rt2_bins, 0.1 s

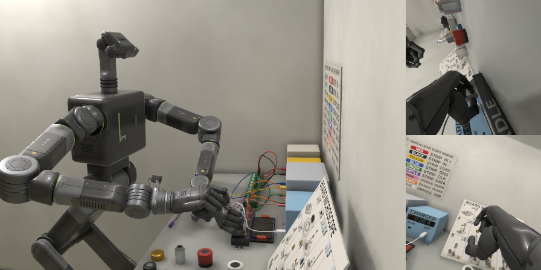R 556 -337 937, 64 41 -65, 71 0 71, 15, tips 17 26 106, 17 68 108, 7 44 74, -10 40 66, -21 39 59. L 568 -142 787, 89 12 -45, -13 99 0, 2, tips 16 -34 106, 18 -57 108, 6 -45 63, -10 -43 55, -22 -42 51. Base. Camera 841 -1206 1339, -35 91 -21, 94 34 -5

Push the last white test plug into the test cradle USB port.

0 128 128 128 128 128 128 215 128 128 128 128 128 128 128 128 128 128 128 128 128 128 128 128 128 128 128 128 128 255 128 128 128 128 128 128 128 128 128 128 128 128 128 128 128 128 128 128
